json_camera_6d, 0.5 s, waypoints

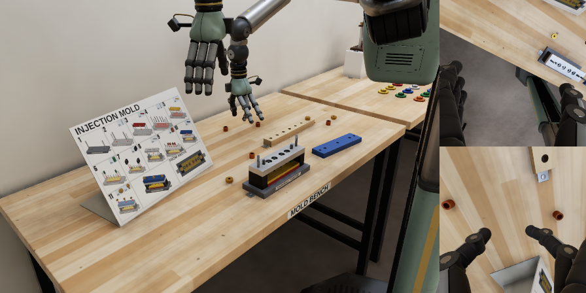R 78 -120 1421, 6 91 41, 53 32 -79, 47, tips 0 -40 145, 23 102 129, 0 25 147, -23 102 129. L -17 -158 858, 4 89 45, 38 -43 82, 126, tips 0 76 145, 23 -74 147, 0 -74 147, -23 -74 147. Base. Camera 655, -4 -89 -45
{"right": {"position": [0.078, -0.120, 1.421], "rotation": [0.848, -0.263, 0.460, 0.526, 0.324, -0.786], "gripper": 0.047, "thumb": [0.000, -0.040, 0.145], "index": [0.023, 0.102, 0.129], "middle": [0.000, 0.025, 0.147], "ring": [-0.023, 0.102, 0.129]}, "left": {"position": [-0.017, -0.158, 0.858], "rotation": [-0.923, -0.140, 0.360, 0.384, -0.428, 0.818], "gripper": 0.126, "thumb": [0.000, 0.076, 0.145], "index": [0.023, -0.074, 0.147], "middle": [0.000, -0.074, 0.147], "ring": [-0.023, -0.074, 0.147]}, "base": [0.000, 0.000, 0.000]}

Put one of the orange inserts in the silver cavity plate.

{"right": {"position": [0.034, -0.136, 1.531], "rotation": [0.886, -0.238, 0.398, 0.460, 0.336, -0.822], "gripper": 0.019, "thumb": [0.000, -0.025, 0.144], "index": [0.023, 0.101, 0.130], "middle": [0.000, 0.016, 0.144], "ring": [-0.023, 0.101, 0.131]}, "left": {"position": [-0.017, -0.158, 0.858], "rotation": [-0.923, -0.139, 0.360, 0.384, -0.428, 0.818], "gripper": 0.126, "thumb": [0.000, 0.076, 0.145], "index": [0.023, -0.074, 0.147], "middle": [0.000, -0.074, 0.147], "ring": [-0.023, -0.074, 0.147]}, "base": [0.000, 0.000, 0.000]}
